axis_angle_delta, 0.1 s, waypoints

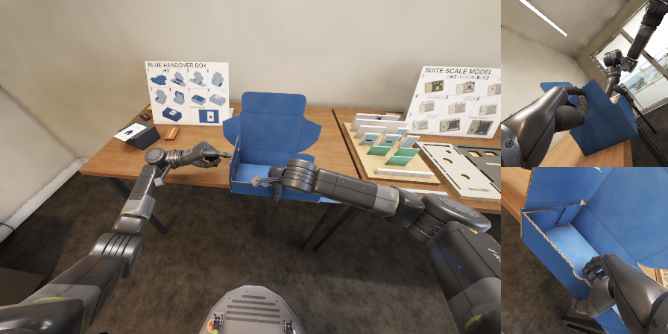R 470 -56 818, -3 0 -100, 98 19 -3, 54, tips 15 14 124, 21 86 125, 4 79 125, -12 74 122, -28 75 109. L 521 138 887, 9 -84 -53, -5 53 -85, 0, tips 33 -78 95, 29 -111 121, 6 -40 64, -10 -37 59, -22 -37 55. Base. Head 4 43. Camera 117 6 1327, 67 5 -74, 6 -100 0

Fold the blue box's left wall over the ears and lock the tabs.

right position: -0.6 -0.2 -1.2; rotation: -0.34 0.94 0.01 2.1; gripper: 3.9; thumb: 0.0 0.1 0.0; index: 0.0 -0.9 0.0; middle: 0.0 0.1 0.0; ring: 0.0 0.0 0.0; little: 0.0 0.0 0.0
left position: 0.1 0.0 -0.2; rotation: -0.15 -0.22 0.96 0.4; thumb: -0.3 3.0 2.3; index: -0.3 0.3 0.2; middle: -0.1 -0.4 2.6; ring: 0.0 0.0 0.0; little: 0.0 0.0 0.0
base: 0.1 0.0 0.0
head: -0.3 -0.5
